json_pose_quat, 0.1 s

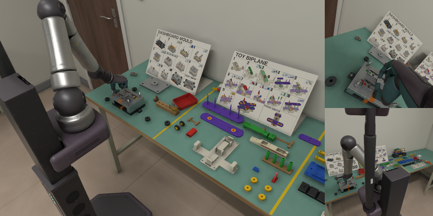R 433 227 105, 10 1 -100, 100 1 10, 7, tips 18 30 107, 19 59 108, 7 44 66, -10 42 59, -22 41 53. Base. Camera -232 -829 941, 52 58 -63, 69 -72 -8
{"arm": {"position": [0.433, 0.227, 0.105], "rotation": [0.030, 0.702, 0.710, 0.038], "gripper": 0.007, "thumb": [0.018, 0.030, 0.107], "index": [0.019, 0.059, 0.108], "middle": [0.007, 0.044, 0.066], "ring": [-0.010, 0.042, 0.059], "little": [-0.022, 0.041, 0.053]}, "base": [0.000, 0.000, 0.000]}

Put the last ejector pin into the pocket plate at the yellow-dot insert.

{"arm": {"position": [0.464, 0.167, 0.123], "rotation": [0.029, 0.703, 0.709, 0.037], "gripper": 0.010, "thumb": [0.018, 0.029, 0.107], "index": [0.018, 0.065, 0.108], "middle": [0.007, 0.044, 0.072], "ring": [-0.010, 0.039, 0.063], "little": [-0.022, 0.040, 0.056]}}
